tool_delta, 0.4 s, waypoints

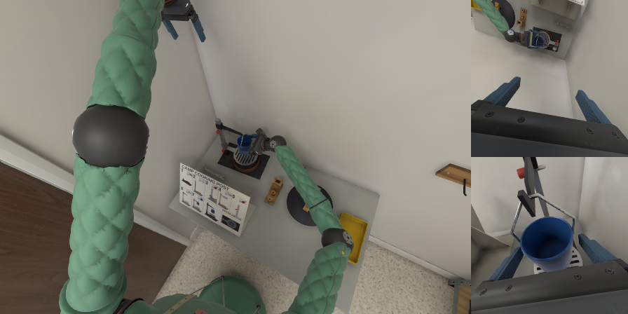R -48 1015 669, -78 50 37, 44 1 90, 110. L -210 410 735, 15 98 11, -90 9 43, 110. Base. Camera 1222, -9 86 50, 99 11 0

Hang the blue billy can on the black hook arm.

R500500443 L500500500 B500500500
